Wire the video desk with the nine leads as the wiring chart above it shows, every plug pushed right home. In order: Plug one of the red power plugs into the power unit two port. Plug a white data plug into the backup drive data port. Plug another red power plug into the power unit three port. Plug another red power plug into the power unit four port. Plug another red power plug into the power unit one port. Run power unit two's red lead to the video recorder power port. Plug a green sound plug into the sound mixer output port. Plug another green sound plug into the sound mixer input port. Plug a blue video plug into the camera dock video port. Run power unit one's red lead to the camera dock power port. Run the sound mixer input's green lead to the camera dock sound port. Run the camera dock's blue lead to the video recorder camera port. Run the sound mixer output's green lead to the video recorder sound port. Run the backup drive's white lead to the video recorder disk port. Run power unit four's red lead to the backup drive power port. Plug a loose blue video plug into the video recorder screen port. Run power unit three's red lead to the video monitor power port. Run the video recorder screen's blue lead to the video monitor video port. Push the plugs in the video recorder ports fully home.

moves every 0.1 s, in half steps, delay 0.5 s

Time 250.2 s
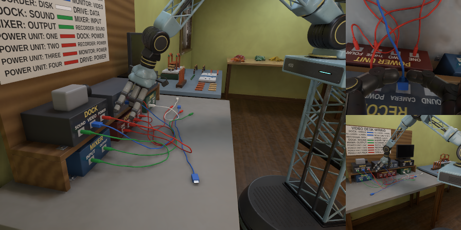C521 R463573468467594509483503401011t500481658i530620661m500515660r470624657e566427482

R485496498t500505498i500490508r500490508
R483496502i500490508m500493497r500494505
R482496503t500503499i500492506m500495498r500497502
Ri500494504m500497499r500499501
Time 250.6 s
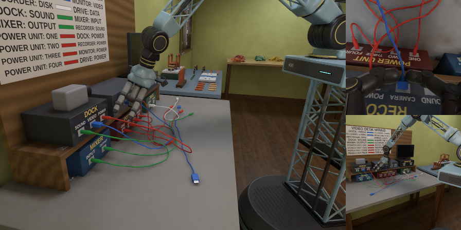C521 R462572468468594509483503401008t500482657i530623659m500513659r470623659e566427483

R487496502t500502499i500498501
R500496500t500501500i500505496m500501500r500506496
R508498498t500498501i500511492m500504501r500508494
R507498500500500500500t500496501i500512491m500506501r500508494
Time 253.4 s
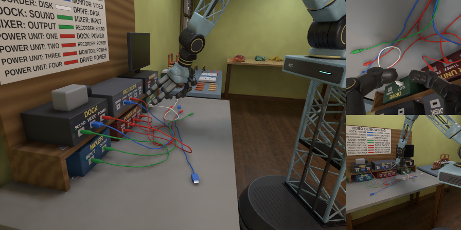C521 R508574502479593530413496450020t500478658i530623659m500520660r470625657e583412464

R526518540501538503500
R523518536501538503500
R520520534502538501500
R515522534502538501500
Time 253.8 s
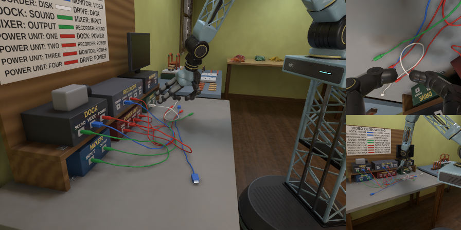C521 R517579514486593535403495477020t500478658i530624657m500520660r470625657e580415462

R516526532502538501500
R515530530502538504500
R513536526502538504500
R510544522502534501500
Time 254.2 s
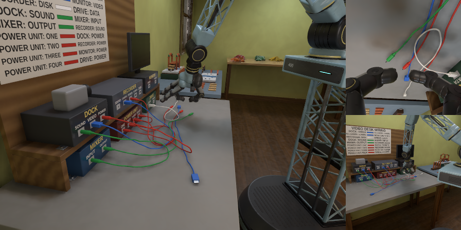C521 R522583522495592538400493505020t500478658i530624657m500520660r470625657e577420462

R507550516502526501500
R502546508502516501500
R502526501500508500500
hold
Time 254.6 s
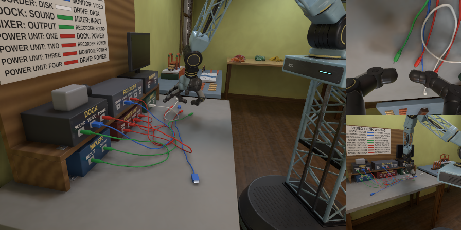C521 R525588527503592540405490530020t500478658i530624657m500520660r470625657e573425462

hold
hold
hold
R501518503
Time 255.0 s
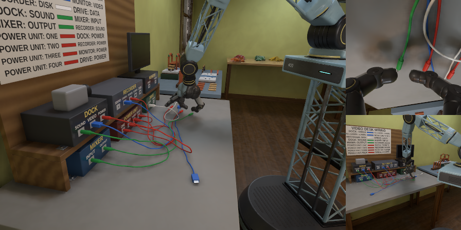C521 R527598530510591540412490546020t500478658i530624657m500520660r470625657e566436461

R501534503
R500540500
R500532500
R500520500
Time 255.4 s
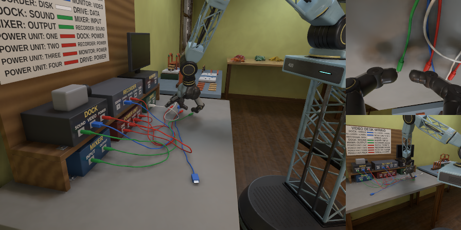C521 R527598530510591539412490546020t500478658i530624657m500520660r470625657e566436462

R498510499t500501501m500499500
R497510501t500503501m500495500
R497512501
Rm500495500
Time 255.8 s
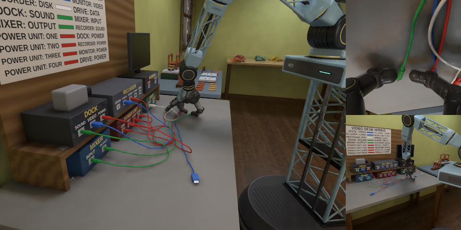C521 R527605530510591539412490546019t500478657i530624657m500520660r470625657e562442462

Rt500502502m500495500
Rm500495500
Rm500495500
Rt500498503m500499500
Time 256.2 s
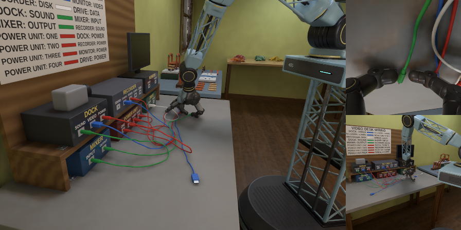C521 R527605530510592539412491546013t500480656i530624657m500517660r470625657e562442463

Rt500505499i500496503m500489494r500496503
Rt500512495i500493506m500478486r500493506
Rt500517491i500493506m500472479r500492506
Rt500518491i500492506r500492506
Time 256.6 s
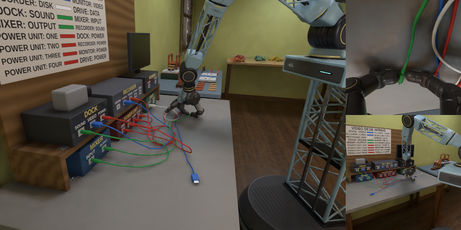C521 R527605530510592539412491546007t500482655i530625657m500512660r470625657e562442463

Ri500492506m500471479r500492506
Rr500492505
Rt500518491i500492506r500492505
Rr500492505
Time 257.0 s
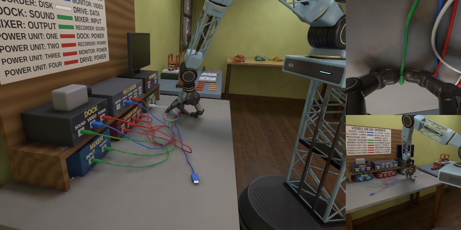C521 R527605530510592539412490546005t500482655i530623658m500510659r470620661e562442463

Rt500519490m500470478r500493504
Ri500492506r500492504
R499510502r500493504
R499504502
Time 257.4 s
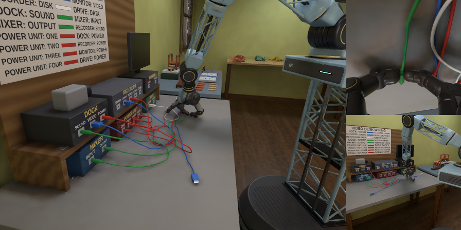C521 R527605530509592539412489546005t500482656i530620660m500510660r470610668e562442462

R499496502m500470477r500495503
R499484502
R502472501t500520489i500492506m500469476
R502458501t500519489i500492505m500470477r500498501
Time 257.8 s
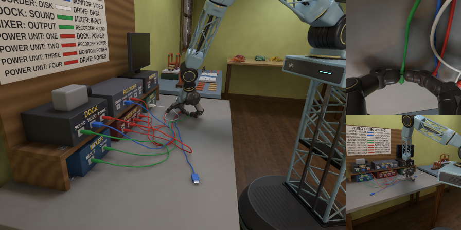C521 R527605530509592539412489546005t500483656i530619661m500510660r470601673e562442462

R500452500t500515491i500492505m500474482r500496502
R500466500t500512493i500492505m500478486r500494502
Rt500510495i500492505m500482489r500496501
Ri500492504r500499500
